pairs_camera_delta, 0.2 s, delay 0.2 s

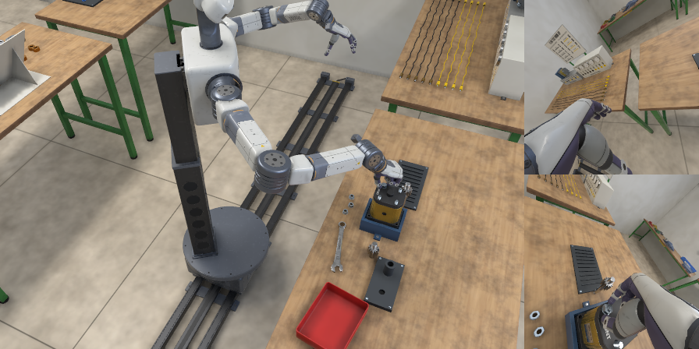R 420 33 1591, 2 69 73, 94 -27 22, 11, tips 15 29 124, 15 65 125, 6 45 65, -10 42 59, -22 40 53. L 329 -519 1953, 3 69 73, -99 14 -9, 96, tips 15 12 123, 21 -106 124, 4 -106 125, -13 -107 122, -28 -104 102. Base. Camera 1372, -3 -69 -73

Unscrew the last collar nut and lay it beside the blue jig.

R: position x=+1 y=+0 z=+0 rotation rx=+1.0 ry=+27.0 rz=+28.3 grip=+1 thumb thumb_x=+0 thumb_y=+0 thumb_z=+0 index index_x=+0 index_y=-1 index_z=+0 middle middle_x=+0 middle_y=-1 middle_z=+1 ring ring_x=+0 ring_y=+0 ring_z=+1 little little_x=+0 little_y=+0 little_z=+0 | L: position x=+0 y=+0 z=+0 | base forward=+0 left=+0 turn_left=+0.0
